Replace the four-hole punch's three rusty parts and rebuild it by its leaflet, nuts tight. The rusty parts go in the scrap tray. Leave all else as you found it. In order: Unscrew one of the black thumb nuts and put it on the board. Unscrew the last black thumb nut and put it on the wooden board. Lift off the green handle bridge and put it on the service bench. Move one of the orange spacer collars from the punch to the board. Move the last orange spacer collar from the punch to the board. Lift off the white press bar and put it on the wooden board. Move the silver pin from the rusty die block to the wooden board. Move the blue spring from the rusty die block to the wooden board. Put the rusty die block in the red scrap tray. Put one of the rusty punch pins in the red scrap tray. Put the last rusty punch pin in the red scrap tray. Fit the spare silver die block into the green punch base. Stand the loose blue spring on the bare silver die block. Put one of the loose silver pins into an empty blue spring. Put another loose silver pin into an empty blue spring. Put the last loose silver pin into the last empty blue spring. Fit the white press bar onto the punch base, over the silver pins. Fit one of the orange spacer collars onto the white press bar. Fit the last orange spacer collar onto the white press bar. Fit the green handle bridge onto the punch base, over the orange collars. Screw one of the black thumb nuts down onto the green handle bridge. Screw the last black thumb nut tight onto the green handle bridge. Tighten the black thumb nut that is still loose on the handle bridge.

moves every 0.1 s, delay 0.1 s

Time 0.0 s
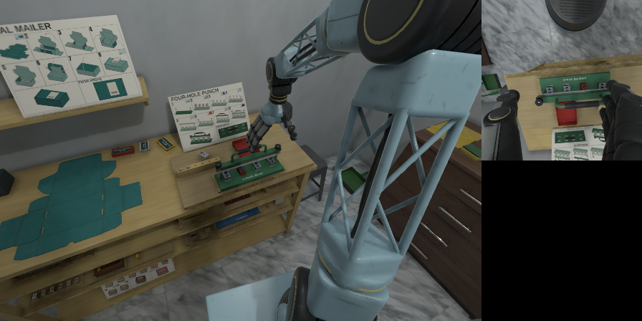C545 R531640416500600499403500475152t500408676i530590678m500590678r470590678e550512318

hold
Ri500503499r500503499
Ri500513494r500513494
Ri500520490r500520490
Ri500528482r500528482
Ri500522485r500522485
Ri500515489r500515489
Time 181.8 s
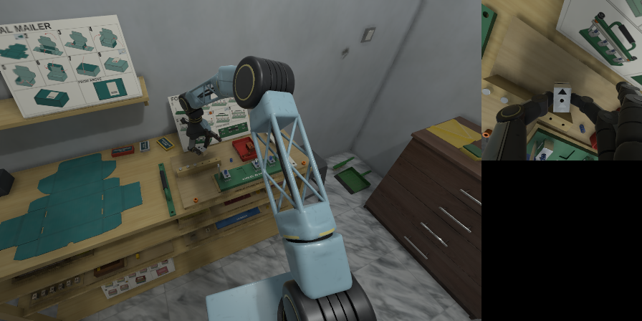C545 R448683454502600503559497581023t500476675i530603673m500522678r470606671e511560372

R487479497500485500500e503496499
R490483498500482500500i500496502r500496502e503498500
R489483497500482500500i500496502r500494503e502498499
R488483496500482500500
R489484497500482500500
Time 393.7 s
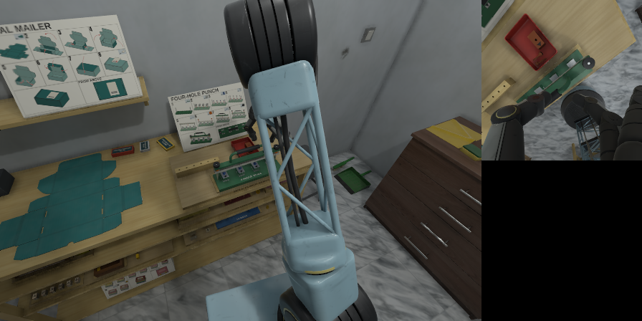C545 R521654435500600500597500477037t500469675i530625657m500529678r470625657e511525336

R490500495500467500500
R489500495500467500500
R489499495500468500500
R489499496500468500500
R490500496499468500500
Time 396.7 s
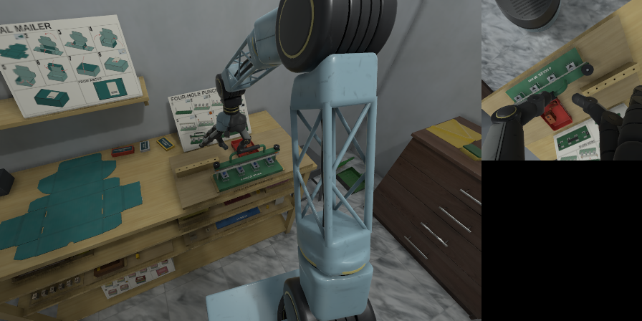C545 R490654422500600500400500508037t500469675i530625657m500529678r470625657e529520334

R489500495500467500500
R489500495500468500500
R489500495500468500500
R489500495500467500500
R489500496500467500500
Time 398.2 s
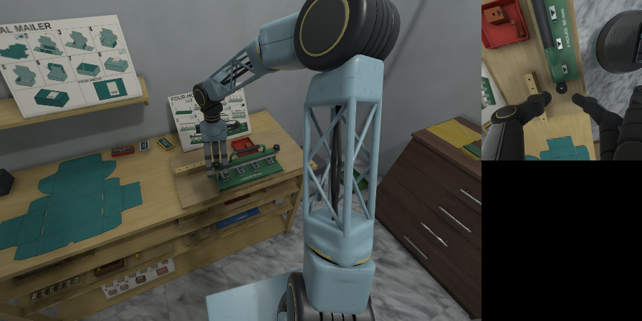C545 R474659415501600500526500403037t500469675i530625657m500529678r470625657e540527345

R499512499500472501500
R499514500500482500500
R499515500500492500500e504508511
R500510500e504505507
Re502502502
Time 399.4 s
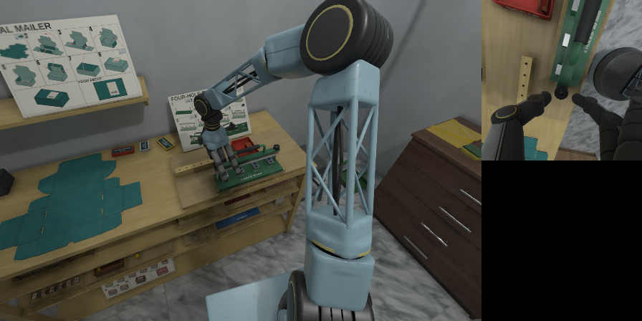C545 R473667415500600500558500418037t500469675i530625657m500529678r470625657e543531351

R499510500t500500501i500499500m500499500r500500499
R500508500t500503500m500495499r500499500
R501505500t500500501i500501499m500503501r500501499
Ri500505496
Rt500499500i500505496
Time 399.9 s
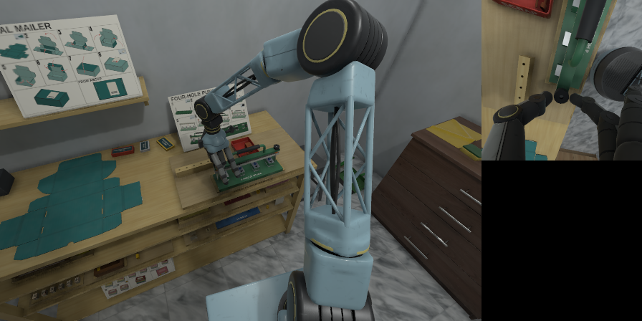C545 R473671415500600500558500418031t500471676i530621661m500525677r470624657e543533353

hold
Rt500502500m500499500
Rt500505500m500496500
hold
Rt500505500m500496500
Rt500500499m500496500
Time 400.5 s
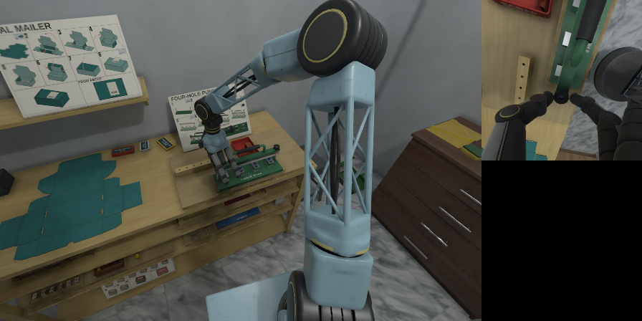C545 R473671415500600500558500418027t500474676i530623658m500524678r470625657e543533353

R500500500m500499500
Rt500505499i500500499m500495499r500498501
Rt500509498i500497502m500490497r500493506
Ri500493506r500493506
R500500500500503500500t500505499i500493505m500494498r500492506
R500500500500509500500t500504499i500496503r500492506
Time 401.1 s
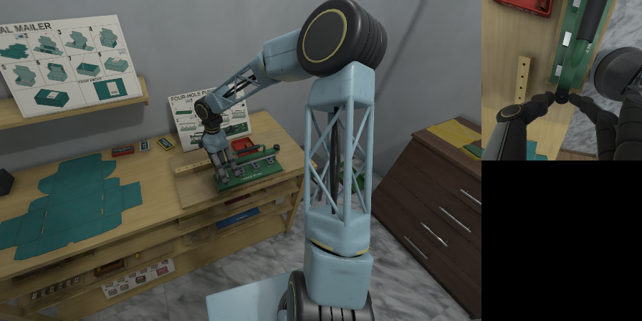C545 R473671415500600500557500418024t500475676i530616665m500523678r470619662e542533353

R500500500500524500500r500492506
R500500500500539500500t500506498i500494504m500492497r500492505
R500500500500546500500t500506498m500491497r500492505
R500500500500547500500t500508497i500494504m500489496r500492505
R500500500500547500500i500494503m500487495r500492505
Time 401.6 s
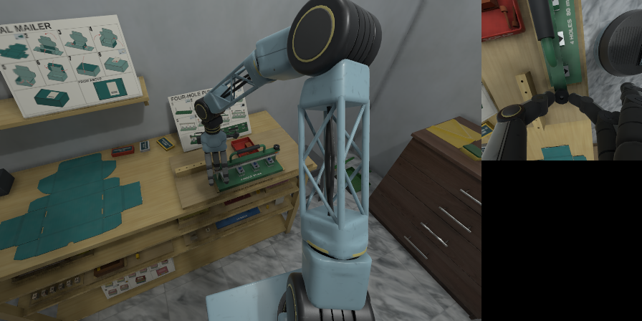C545 R473671415500600500499500400023t500476676i530608670m500522678r470607670e534529348

R500500500500548500500t500509497i500495503r500492505
R500500500499548500500i500495503r500494503
R501500500499547500500i500495503
R501500500500547500500
R500500499500547500500i500498501r500497501
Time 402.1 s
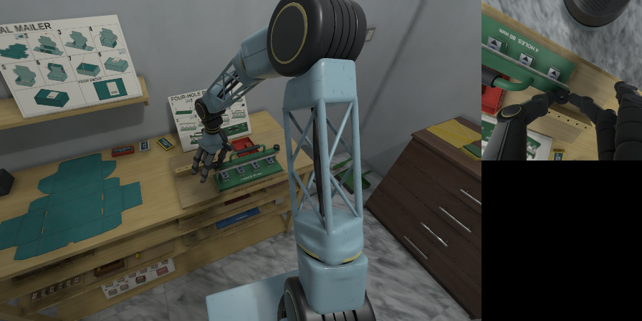C545 R473671415500600500420500439023t500476675i530601674m500522677r470598675e525527343

R500500499500548500500
R500500500500548500500
R500500500499547500500
R500500500499547500500
R500500499500540500500
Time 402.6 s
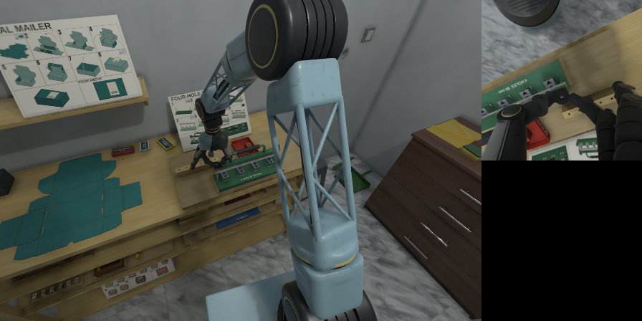C545 R473671415500600500403500526022t500476675i530600675m500522677r470595676e516526339

R500500499500521500500i500499500
R500500500500506500500
hold
Ri500497501
hold
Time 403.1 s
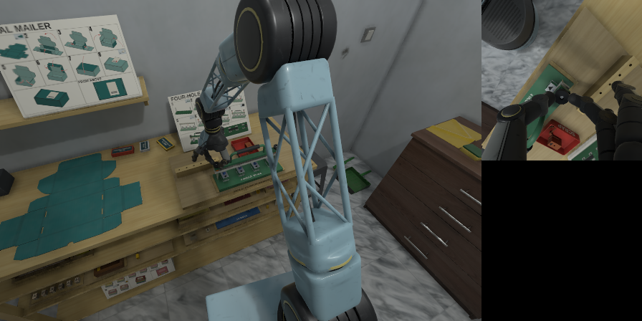C545 R473671415500600500414500551022t500476675i530598675m500522677r470595676e514525338

Ri500496501
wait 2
Rt500508498
Rt500504499m500494498
Rt500499500m500500501
R501500499m500501500
Rt500499500
Rt500499500m500501499
Rt500498500
Rt500497500m500502500
R500500500m500502500
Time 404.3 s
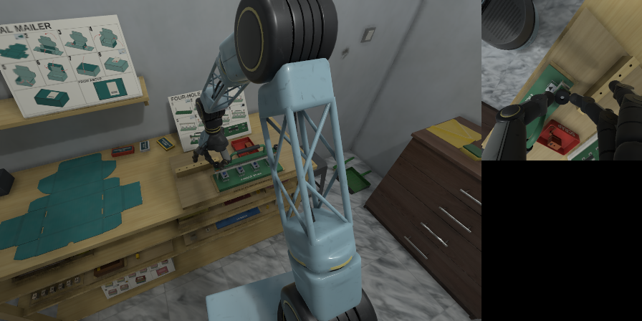C545 R473671415500600500414500551029t500473676i530594676m500526677r470595676e514525338

hold
Rt500499500i500507497r500507497
R500500500500498500500t500499500i500515492r500516491
R500500500500495500500t500499500i500522488r500517490
R500500500500484500500t500499500i500519488r500516490
R500500500500467500500t500499500i500516489r500514490
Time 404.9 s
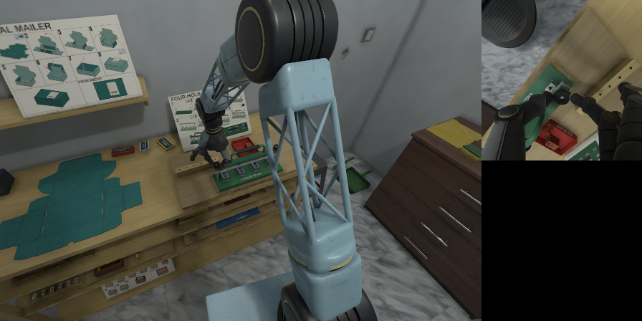C545 R473671415500600500409500541032t500471676i530614665m500527678r470612667e515525338

R501500500500456500500i500509492r500512491
R501500501500454500500i500506495r500508493
R500500500500463500500i500503497m500501501
R500502500500481500500r500502498
R500503500
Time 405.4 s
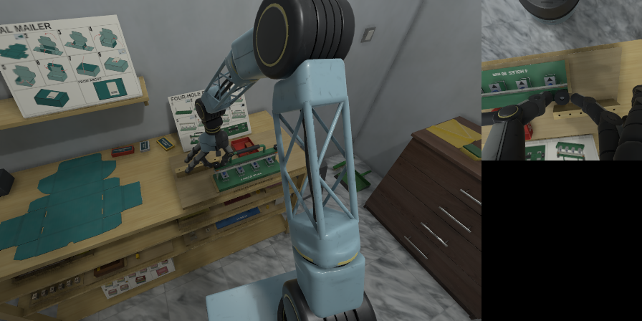C545 R473671415500600499403500474034t500471676i530624657m500528678r470624657e522526342

hold
hold
R499500500t500503500m500496499
R499499500t500504500m500494499
Rt500504500m500494500
Rt500504500m500496500
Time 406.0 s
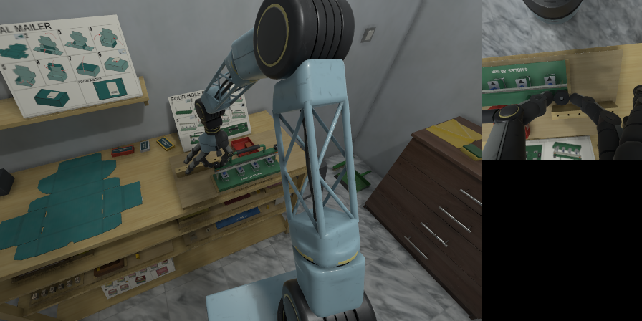C545 R473671415500600499403500475027t500474676i530624657m500524678r470625657e522526342

Rt500504500m500501500
R500500500500501500500t500511497i500497503m500483494r500497503
R500500500500506500500t500522491i500494505m500466484r500493506
R500500500500512500500t500530485i500493506m500453473r500493506
R500499500500515500500t500530485i500492506r500492506
R500499500500517500500t500531485i500492506m500454473r500492506
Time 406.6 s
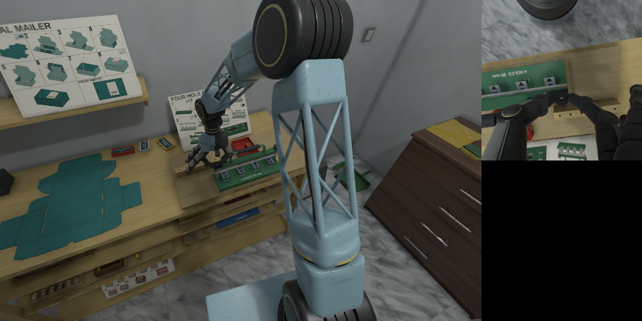C545 R473671415500600499401500487021t500477675i530619662m500521677r470619662e520526341

R500499500500519500500i500492506r500492506
R500499500500520500500i500492505r500492505
R500499500500519500500i500492505r500492505
R500499500500518500500i500492505r500492505
R500500500500497500500i500492505r500492505
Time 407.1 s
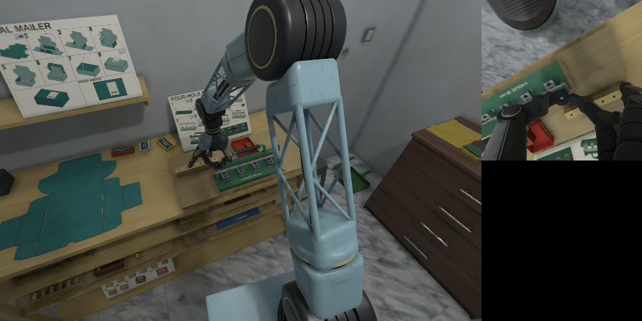C545 R473671415500600499402500520022t500477675i530607670m500522677r470607670e517526340

Ri500492505r500492504
hold
hold
Rr500496502
Rt500524490m500463482r500498501
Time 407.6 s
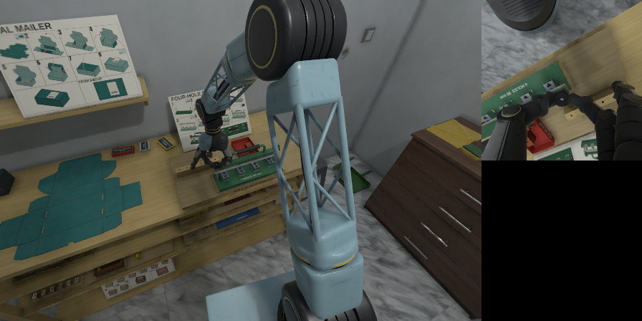C545 R473671414500600499401500515021t500477675i530598675m500521677r470596676e518526340

R500498503t500508497m500486495r500499500
R500497504500500500500t500499500i500501500m500499500r500502499
R500497504500503500500m500501500
R501497504501508500500
R501499502500524500500t500500499m500500499
R500500500500536500500t500498499m500501499
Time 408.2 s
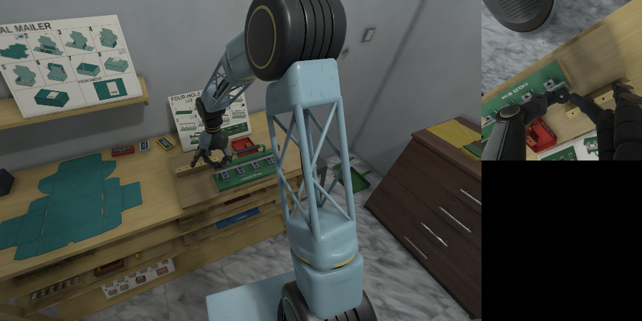C545 R473670416500600499403500525026t500474676i530599675m500524678r470598675e516526339

R500502499500526500500t500497499m500502499
R500502499t500497500m500502500
Ri500501499r500502499
Rt500499501i500513492m500501501r500514492
Ri500516490m500502501r500517490
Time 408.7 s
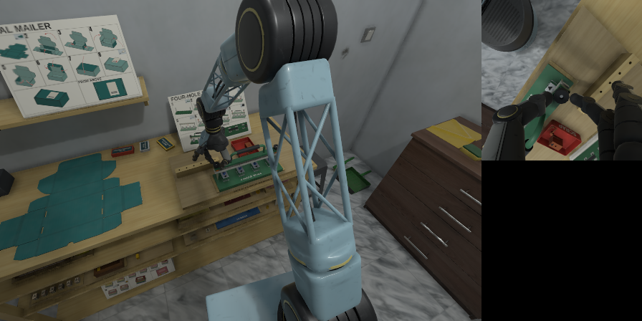C545 R473671415499600499416500554031t500471675i530599675m500526677r470599674e514526338

R500500500500500500500r500516490
Ri500516487m500499500r500517488
Rt500504500m500495500
R500500499
Rt500504500m500495500
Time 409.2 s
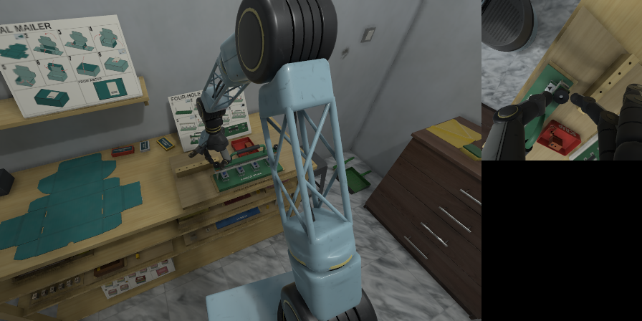C545 R473671416499600499416500554029t500472676i530620661m500525678r470623658e514526338

Rt500504500m500495500
Rt500505499i500503497m500491497r500500501
Rt500517493i500500499m500473488r500495505
Rt500528487i500497503m500458476r500493506
Rt500531485i500494505m500455473r500491507
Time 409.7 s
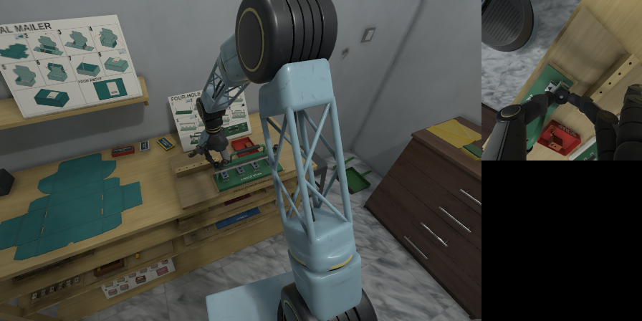C545 R473671415499600499416500553021t500476675i530618663m500520677r470621661e514526338

Rt500531485i500494505m500454473r500491507
Rt500530486i500493505r500494505
Ri500494504r500497502
R500499500500501500500i500496503
R500499500500506500500i500495503m500455474r500499501
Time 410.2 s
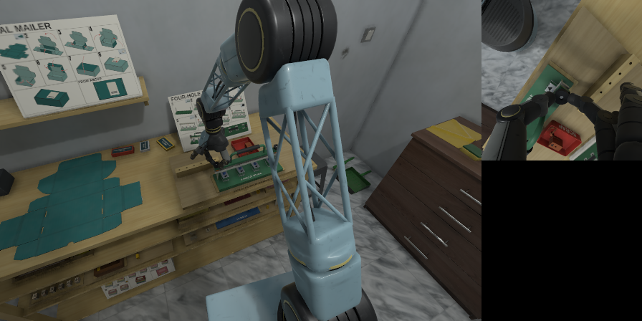C545 R473671415499600499416500554021t500476675i530609669m500520677r470609670e514526338

R500499500500511500500r500497502
R500499500500515500500i500498501
R500499500500517500500i500497501r500498501
R500499500500519500500i500497502
R501500500500519500500i500496502r500499500
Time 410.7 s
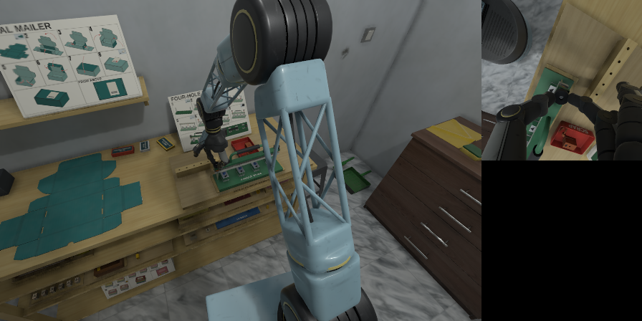C545 R473671415499600500434500575021t500476675i530604672m500520677r470606671e511526337

R500500500500515500500i500495502r500497501
R500500500500495500500i500498501r500496502
Ri500497501m500454473r500495503
Ri500496502r500494503
Ri500497501r500496502
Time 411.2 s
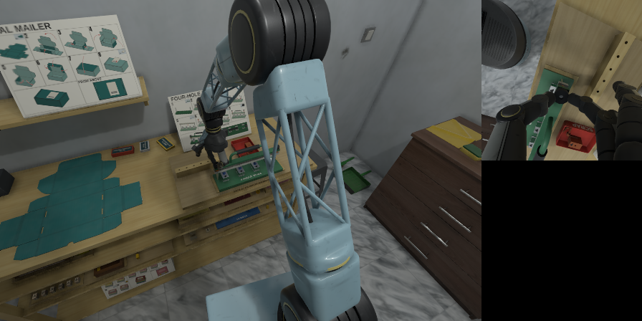C545 R473671415499600500434500576021t500476675i530598675m500521677r470600674e511526337

Ri500497501
Rt500519493i500499500m500470487
R500501500t500503499i500501500m500494499r500501499
Rt500499500m500500501
R500501500500501500500m500501500
Rt500500499r500501500
Rt500499500m500500499
R500499500t500496500m500503499
R500495500t500491500i500512493m500509499r500511494
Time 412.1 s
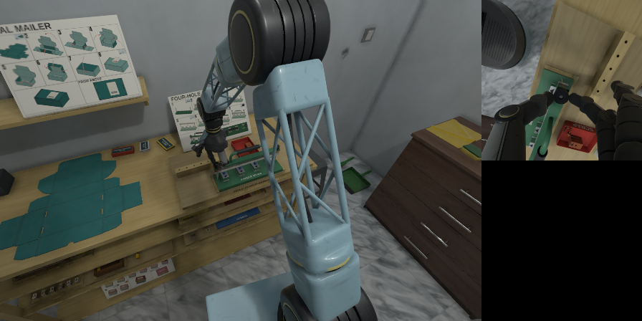C545 R473671415499600500435500576027t500473675i530598675m500523678r470600674e511526337

R500488500t500486501i500519488m500514500r500516490
R500482500t500486501i500520487m500514501r500519487
R501477498i500515489m500510501r500514489
R505472495t500495500i500510492r500510492
R510467490r500506495
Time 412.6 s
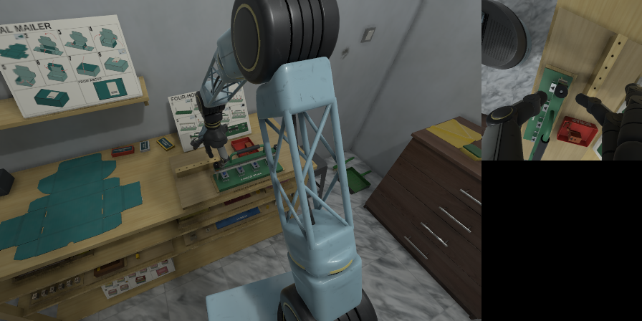C545 R474662415499600500435500576057t500459676i530619662m500539678r470620661e514521331

R516464483i500504497
R520463478i500502498r500501499
R521463478500500499500
R518468481
R513476486i500501499r500502498
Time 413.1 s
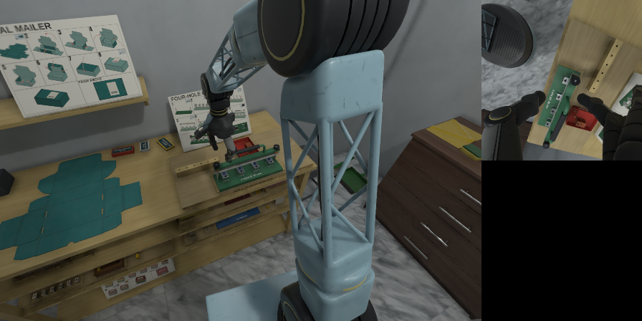C545 R483643405499600501435499576059t500457676i530624658m500540678r470623659e523511313

R508485492
R504494497
hold
hold
hold
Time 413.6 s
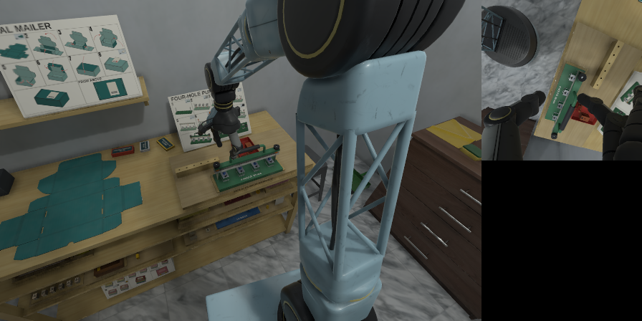C545 R486637402500600500435500576059t500457676i530624657m500540678r470623659e525510309

hold
hold
hold
hold
hold
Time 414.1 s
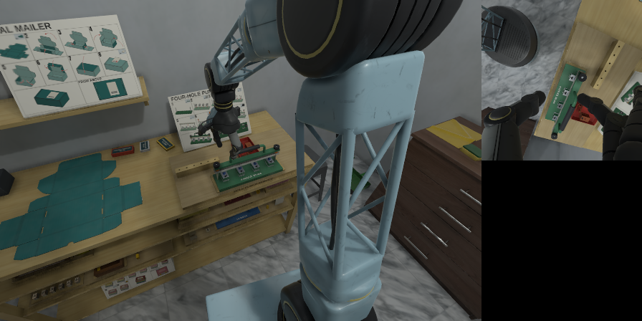C545 R486637402500600500435500576059t500457676i530624657m500540678r470623659e525510310

hold
hold
hold
hold
hold
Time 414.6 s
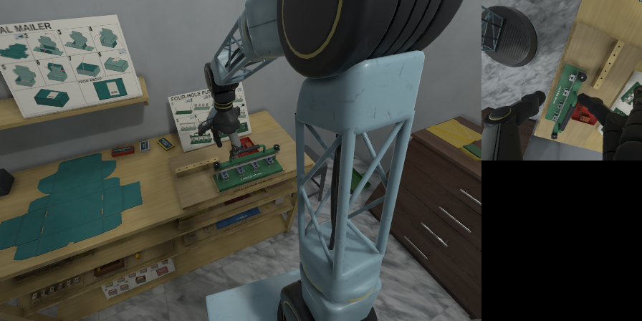C545 R486637402500600500435500576059t500457676i530624657m500540678r470623659e525510310

done
